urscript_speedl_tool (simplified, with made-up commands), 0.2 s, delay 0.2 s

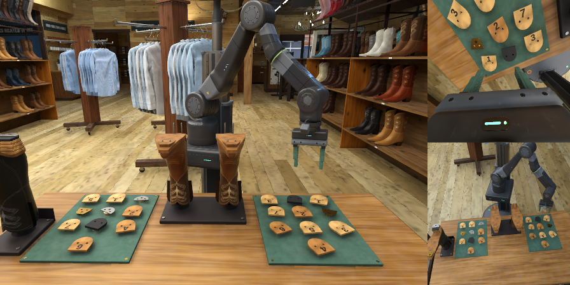R 323 349 919, 4 100 -1, -92 4 39, 71. Base. Camera 1209, 0 28 96, 100 1 0

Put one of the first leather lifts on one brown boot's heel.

speedl(in_tool([-0.029, -0.063, 0.185, 0.00, -0.02, 0.02]), a=5)
rq_move(90)
set_base([0.000, 0.000, 0.00])
